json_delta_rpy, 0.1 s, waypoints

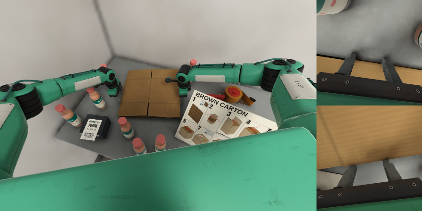R 591 -248 36, -1 -7 -100, 97 -22 1, 60. L 677 151 13, -2 -10 -99, 98 -22 0, 60. Base. Head -10 58. Camera 123 -13 747, 51 -9 -85, -17 -99 0

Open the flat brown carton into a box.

{"right": {"position": {"x": 2.7, "y": 18.4, "z": 9.0}, "rotation": {"roll": 3.3, "pitch": -0.6, "yaw": -0.1}}, "left": {"position": {"x": -5.4, "y": -20.2, "z": -0.3}, "rotation": {"roll": -3.0, "pitch": 0.7, "yaw": -0.3}, "grip": 0.55}, "head": {"pan": 0.8, "tilt": -0.4}}
